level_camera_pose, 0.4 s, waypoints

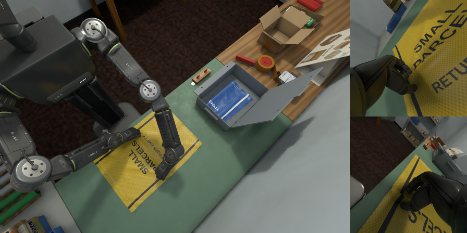R -249 938 236, 1 100 1, 73 -1 68, 28, tips 11 17 105, 18 58 106, 3 57 105, -10 57 103, -23 61 92. L -70 938 38, 9 99 -12, 74 2 68, 27, tips 12 -19 104, 17 -60 105, 3 -57 105, -10 -58 102, -23 -60 92. Base. Camera 951, 0 94 35, 100 1 0
R438735309501600501573499568028t500500500i500500500m500500500r500500500l500500500 L482735260509599488574502568027t500500500i500500500m500500500r500500500l500500500 B500500500

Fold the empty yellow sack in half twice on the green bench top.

R438736309501600502573498568000t503525493i499484496m500491498r500490500l500488499 L483736260508599489574501568015t501493500i500508500m500505500r500505500l500506500
